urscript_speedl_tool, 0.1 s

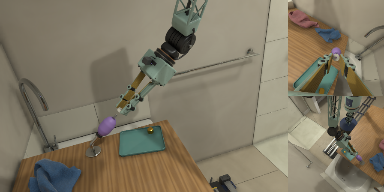R -143 458 764, -73 66 -20, -46 -26 85, 28. Base. Camera 638, -7 48 87, 99 14 0

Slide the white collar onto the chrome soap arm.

speedl(in_tool([0.002, 0.005, 0.005, -0.04, 0.01, 0.00]), a=5)
rq_move(255)
set_base([0.000, 0.000, 0.00])
